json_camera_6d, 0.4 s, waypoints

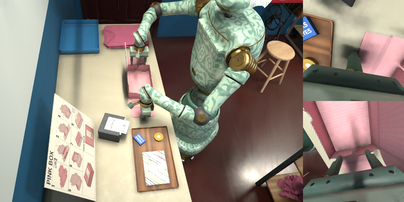R -85 -242 1505, -11 61 79, -99 4 -16, 71. L -44 93 1328, -11 65 75, -13 -76 64, 0. Base. Camera 1123, 10 -60 -79
{"right": {"position": [-0.085, -0.242, 1.505], "rotation": [0.124, 0.794, -0.595, -0.987, 0.035, -0.159], "gripper": 0.071}, "left": {"position": [-0.044, 0.093, 1.328], "rotation": [-0.985, 0.029, -0.172, -0.134, -0.756, 0.640], "gripper": 0.000}, "base": [0.000, 0.000, 0.000]}

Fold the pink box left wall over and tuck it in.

{"right": {"position": [-0.086, -0.236, 1.515], "rotation": [0.123, 0.796, -0.593, -0.988, 0.042, -0.148], "gripper": 0.072}, "left": {"position": [-0.046, 0.086, 1.335], "rotation": [-0.986, 0.026, -0.166, -0.128, -0.756, 0.642], "gripper": 0.000}, "base": [0.000, 0.000, 0.000]}
